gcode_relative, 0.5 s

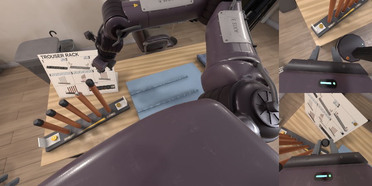R 526 -80 289, 43 25 -86, 50 -87 0, 27. L 301 415 191, 35 -36 -87, -71 -71 1, 41. Base. Head -33 60. Camera 110 -35 693, 42 -27 -87, -54 -84 0

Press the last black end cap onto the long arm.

T1 G91 G1 X-56.2 Y94.1 Z79.4 A-0.4 B0.0 C22.1 S0.7
